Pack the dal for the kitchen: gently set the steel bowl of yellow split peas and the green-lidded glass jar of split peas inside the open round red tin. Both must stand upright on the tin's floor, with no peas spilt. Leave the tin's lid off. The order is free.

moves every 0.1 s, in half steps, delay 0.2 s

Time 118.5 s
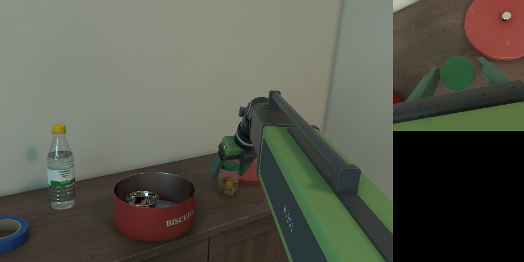C516 R527605509477583550591500541073e542550450

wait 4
R500498500
R500490500e499490498
R500474500e499474498
R500454500e499458496
R499436498e500446493
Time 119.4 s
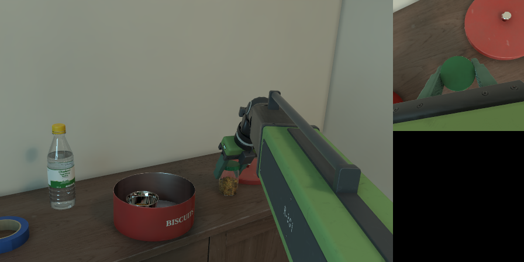C516 R527605509477583550591500541055e542549450

R499428498e502442489
R499428498e502442492
R500430500e501442494
R500432500e501442497
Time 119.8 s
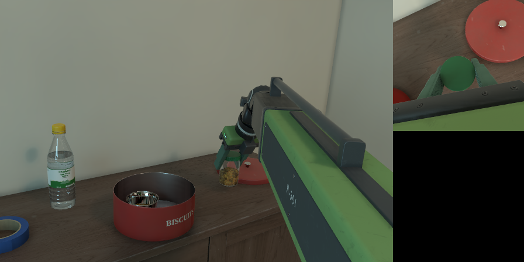C516 R527597509477583551591500541055e543541450

R500434500e499442498
R500438500e498442501
R500450500496500498500e496444508
R498466501e496462508
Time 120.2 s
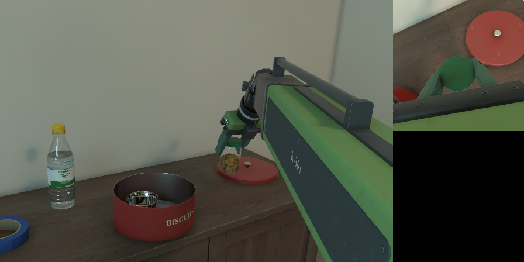C516 R527586509476582552591500541055e543531449

Re496482505
R500496500
hold
hold
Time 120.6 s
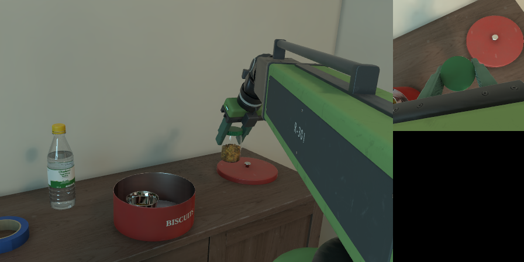C516 R527580509477583550591500541055e542524450

R485500481500494500500
R467500462500488500500
R443500432500480500500
R424500411500476500500
R413500397500470500500
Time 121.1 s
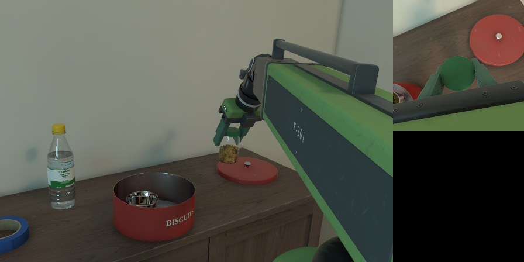C516 R524580505475583550589500545055e541524448

R410500392500468500500
R411500391498468501500
R410500392498468501500
R411500391498468501500
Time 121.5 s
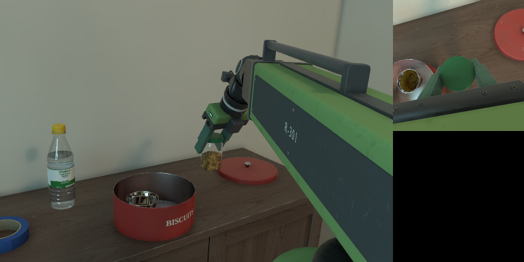C516 R510580488468583545581499559055e534524435

R410500392500468500500
R413500394500470500500
R421500401500472500500
R437500422498476501500
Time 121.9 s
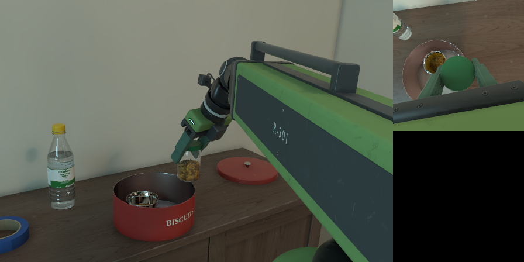C516 R495580470460583539569499572055e527524421

R458500447498482501500
R477500472
hold
hold
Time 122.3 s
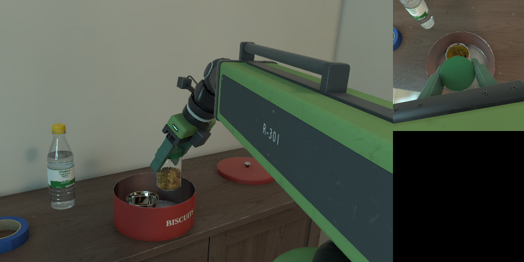C516 R485580457456583533559500581055e521524411

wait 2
R500504500
R500514500e501516497
R500532500e499532498
R500550500e498546501
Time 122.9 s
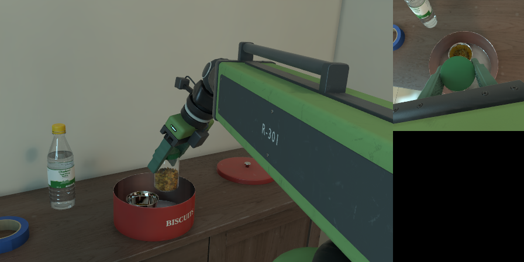C516 R485580457455583532558500581055e520524411

R500566500e495556503
R500570500e493558504
R500568500e497558502
R500566500e498558501
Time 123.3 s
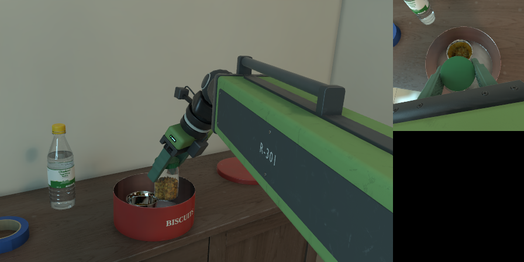C516 R485587457456584532558500581055e520531411

R500564500e499558498
R500562500e501558497
R500554500e504558495
R502540499e506546494
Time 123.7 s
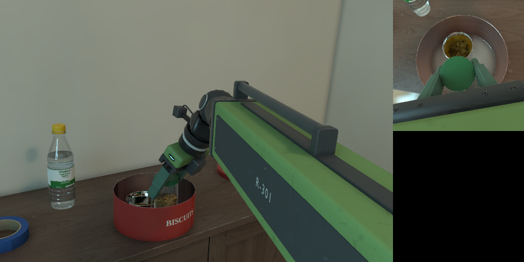C516 R485596457456584531558500581055e519541411

Re504526495
hold
hold
hold
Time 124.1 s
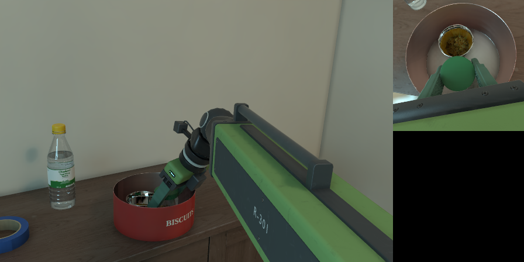C516 R485605457455583532558500581055e520549411

R498502501500500500512
hold
hold
hold
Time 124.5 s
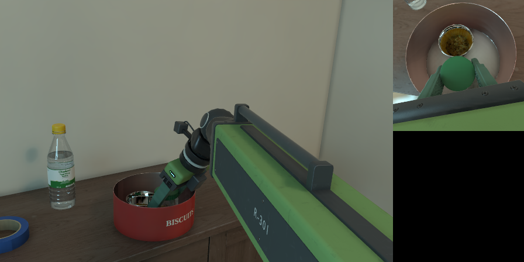C516 R485605457455583532558500581055e520549411

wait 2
R500498500
R500490500e499490498
R500474500e499474498
R500456500e501458497
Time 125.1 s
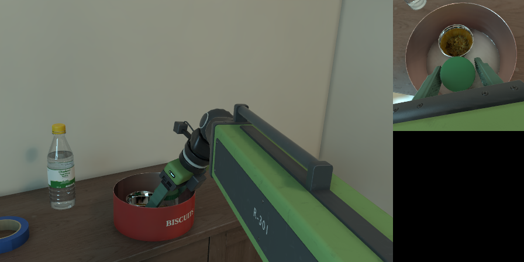C516 R485605457455583532558500581067e520549411

R500440500e504448495
R500430500e506442494
R500430500e506442494
R500432500e504442495
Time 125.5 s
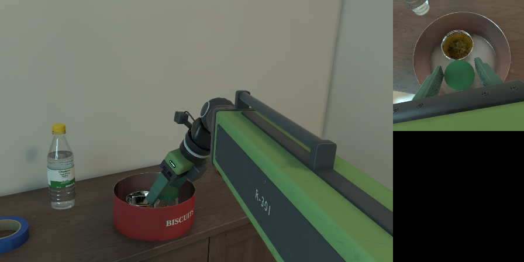C516 R485599457455583532558500581067e520543411

R500434500e501442497
R500434500e501442497
R500434500e501442497
R498436501e499442498
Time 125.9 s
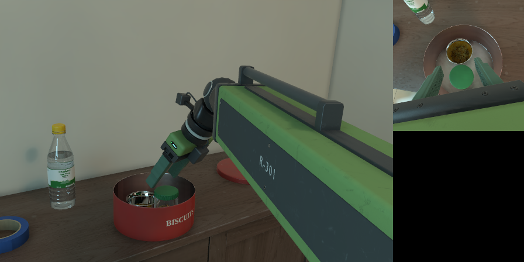C516 R485587457454582533558500581067e521533410

R498442501e497442502
R497456499e493450504
R499474498e495468503
hold
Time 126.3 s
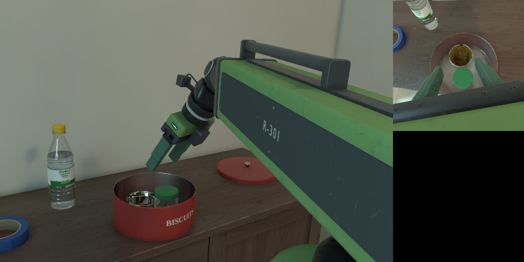C516 R485578457454582533558500581067e521523410

R500498500
hold
hold
hold
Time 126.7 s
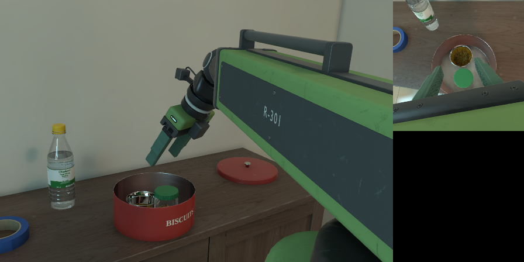C516 R485575457455583532558500581067e520519410

hold
hold
hold
hold
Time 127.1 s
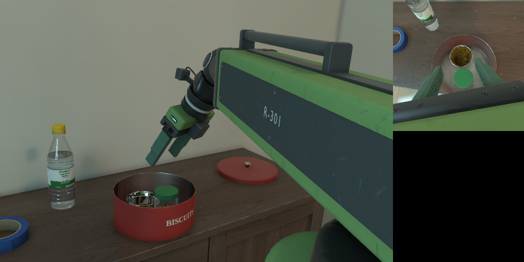C516 R485575457455583532558500581067e520519411

hold
hold
hold
hold
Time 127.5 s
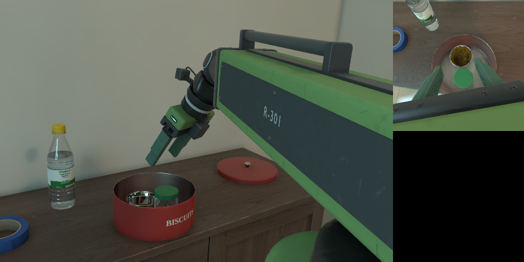C516 R485575457455583532558500581067e520519411

done
